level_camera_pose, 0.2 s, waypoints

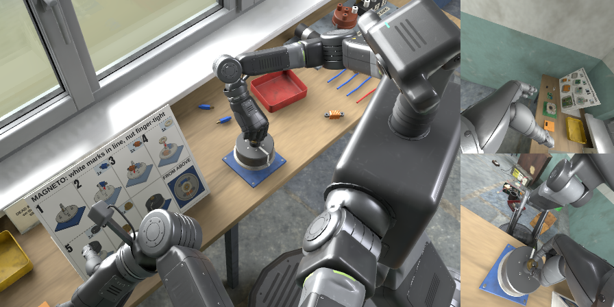R 52 1112 849, -1 100 -1, 62 0 -78, 5, tips 14 32 124, 16 59 126, 6 45 63, -10 43 56, -22 42 51. L -274 775 294, -66 65 38, 38 -14 91, 96, tips 15 12 123, 21 -106 124, 4 -106 125, -13 -107 122, -28 -104 102. Base. Camera 1237, -1 81 58, 100 2 0
R513778462499600499562500422005t500500500i500500500m500500500r500500500l500500500 L431694323434565538538486591096t500500500i500500500m500500500r500500500l500500500 B500500500

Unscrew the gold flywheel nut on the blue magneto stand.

R513778463500600500598500521000t506537482i507461477r499500500 B500501501
